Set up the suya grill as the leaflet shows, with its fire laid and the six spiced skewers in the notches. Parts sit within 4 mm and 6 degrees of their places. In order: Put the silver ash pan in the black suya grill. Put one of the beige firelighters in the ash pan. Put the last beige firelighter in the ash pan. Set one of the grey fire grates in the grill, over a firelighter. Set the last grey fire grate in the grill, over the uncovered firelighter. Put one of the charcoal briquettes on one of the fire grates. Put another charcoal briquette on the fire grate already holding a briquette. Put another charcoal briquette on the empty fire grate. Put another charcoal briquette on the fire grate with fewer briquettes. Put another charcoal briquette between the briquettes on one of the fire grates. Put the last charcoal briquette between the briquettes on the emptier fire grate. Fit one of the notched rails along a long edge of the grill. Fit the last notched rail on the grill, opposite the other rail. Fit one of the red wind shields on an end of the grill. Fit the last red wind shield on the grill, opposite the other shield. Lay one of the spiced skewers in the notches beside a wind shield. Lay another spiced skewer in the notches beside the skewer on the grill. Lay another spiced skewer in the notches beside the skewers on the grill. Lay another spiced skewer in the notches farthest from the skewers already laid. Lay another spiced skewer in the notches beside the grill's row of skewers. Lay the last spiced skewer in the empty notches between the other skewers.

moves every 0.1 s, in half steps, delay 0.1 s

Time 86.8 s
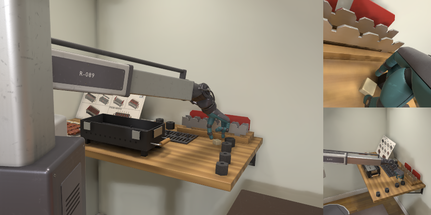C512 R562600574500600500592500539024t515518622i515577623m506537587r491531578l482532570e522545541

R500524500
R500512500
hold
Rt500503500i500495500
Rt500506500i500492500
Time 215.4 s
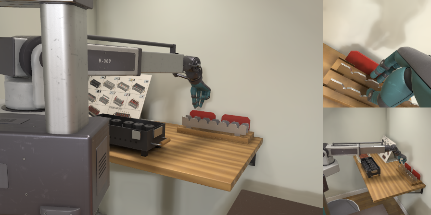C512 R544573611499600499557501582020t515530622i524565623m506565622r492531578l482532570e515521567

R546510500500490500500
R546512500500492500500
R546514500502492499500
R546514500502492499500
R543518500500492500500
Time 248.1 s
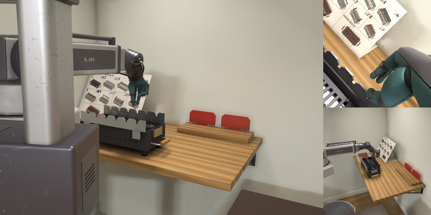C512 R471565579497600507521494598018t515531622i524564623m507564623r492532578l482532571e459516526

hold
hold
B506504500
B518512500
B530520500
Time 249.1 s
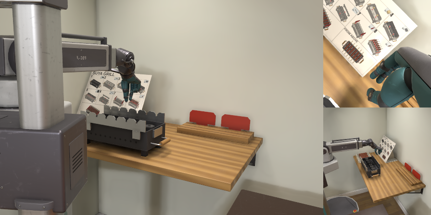C512 R459565601497600507521494597018t515531622i524564623m507564623r492532578l482532571e448516546

hold
hold
hold
hold
hold
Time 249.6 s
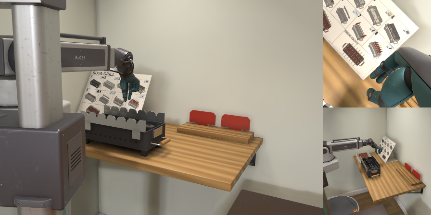C512 R458564602497600507522494597018t515531622i524564623m507564623r492532578l482532571e446516549

R514500505
R530496509502502499500
R554496517506504498500
R576498522510506497500
R594504526513508495500
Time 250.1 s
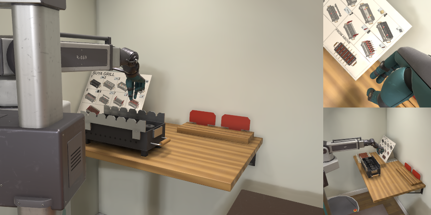C512 R467563605498599510523491597018t515531622i524564623m507564623r492532578l482532571e451516550

R601508528515510493500
R603510528515510493500
R605510530515510493500
R602510530515510493500
R602512530517510492500
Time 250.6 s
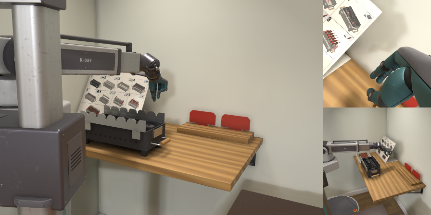C512 R495565613504597523530477592018t515531622i524564623m507564623r492532578l482532571e471520555

R602512530515512490500
R602510530515512490500
R602510530515510490500
R603512528515510490500
R599514529514510492500
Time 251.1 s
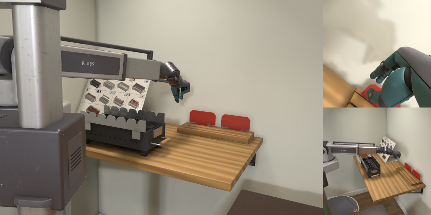C512 R523567621514593535536462585018t515531622i524564623m507564623r492532578l482532571e491528560

R599516529514510492500
R592522527511508491500
R582528524508506494500
R552530518
R522528508
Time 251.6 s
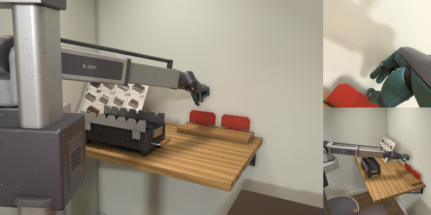C512 R548572629521588543540452578018t515531622i524564623m507564623r492532578l482532571e511537566

R505518503
hold
R500502500
hold
R500504500
R504512499502502499500
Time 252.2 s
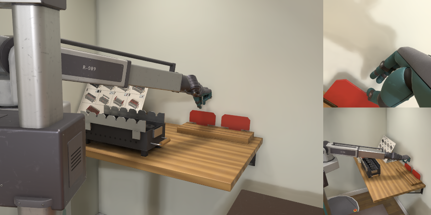C512 R550575629522588543540452578018t515531622i524564623m507564623r492532578l482532571e514540567

R509522498500502497500
R509534498
R506544501
R501544502498500501500
R498534501497500502500
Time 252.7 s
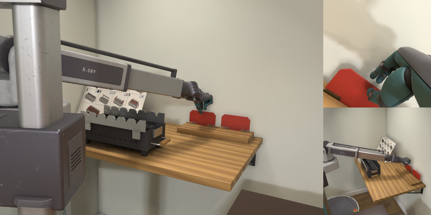C512 R551583629523587543540451578018t515531622i524564623m507564623r492532578l482532571e515546567

R498520501488500507500
R498508501479500512500
R500502500477500510500
R502500499481500508500
hold
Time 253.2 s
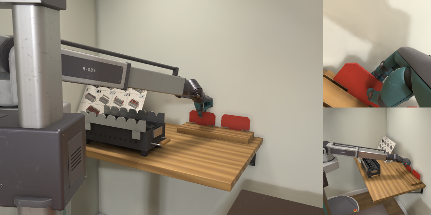C512 R551586628516594530543466584018t515531622i524564623m507564623r492532578l482532571e517545571

hold
hold
Rt500502500i500497499m500497499
Rt500505500i500494499m500494500
Ri500496499
Rt500504500i500499500m500495500
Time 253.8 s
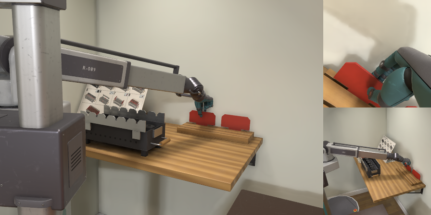C512 R551586628515595527543469585010t515534622i524559622m507560623r492532578l482532571e518543572

Rt500504500i500498500m500494500
Rt500504500i500495499m500494500
Rt500504500m500495500
Rt500499500i500495499m499499499
Rt500505498i499498500m499496498r499499499l500500499
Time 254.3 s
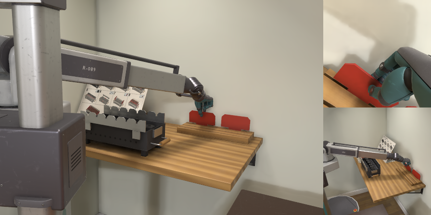C512 R551586628515595527543469585002t515538623i524555621m507554624r492532578l482532571e518543572

Rt501512495i499497499m499493496r500499496l501499497
Rt502517493i498495498m499491496l502499496
Rt502515494r500499496l502499496
Ri499494498r500499496l502499496
Rr500499496l501499496
Rr500499496l501499496
R498500501r500499496l501500496
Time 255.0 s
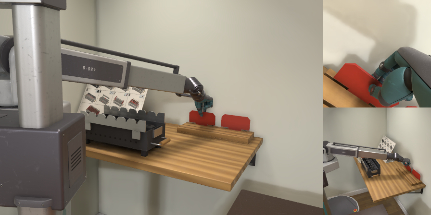C512 R551586628515595527543469585000t515539622i524554621m506553623r492530572l483530563e517543572

R498490501r500499496
R500478500r500499496l500500498
R499464498r500499496l500500498
R497456500
R489452499t501515494r500500496l500501499
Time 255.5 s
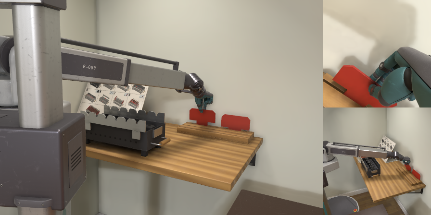C512 R551580628515595527543469585000t515539622i524554621m506553623r492528567l483530558e517539572

R474450495
R443456489498494501500
R418464486498488501500
R402470482498480501500
R398478480497472502500
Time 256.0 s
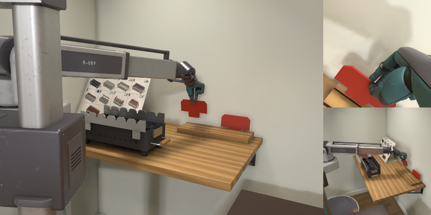C512 R537568626513595528538469587000t515539622i524554621m506553623r492528565l483531557e508528569

R396484480497468502500
R396484480497466502500
R397484482496466501500
R397486482496466501500
R397488482495466504500
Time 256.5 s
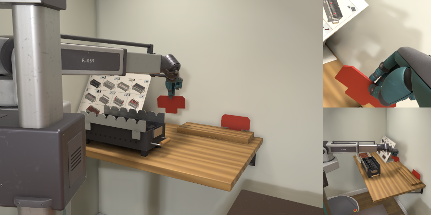C512 R508563620505596527511473596000t515539622i524554621m506553623r492528565l483531557e492521561

R397486482495466504500
R394484481496464501500
R394486481496464501500
R397486482496466501500
R395486483496464501500
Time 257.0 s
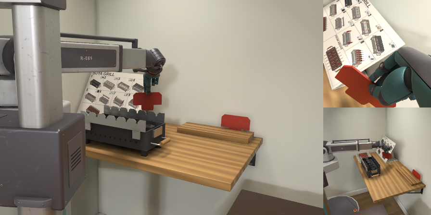C512 R479559614497597523480477595000t515539622i524554621m506553623r492528565l483531557e477516558

R394486481496464501500
R395486483496466501500
R395486483496466501500
R395486483496466501500
R395484483494466499500
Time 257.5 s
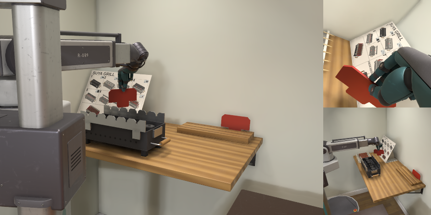C512 R450554609491598517451480585000t515539622i524554621m506553623r492528565l483531557e460512557

R394484481496464498500
R397486482497464500500
R395486483497466500500i498493498r500501498l501500500
R394488484496466498500
R392490483496466498500
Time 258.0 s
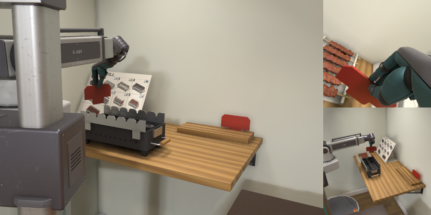C512 R421550604489599511426485565000t515539622i524554621m506553623r492529564l483531557e443507559

R394498481497470500500
R394506481498474501500
R406522484498482501500
R427534488498490501500
R457538493
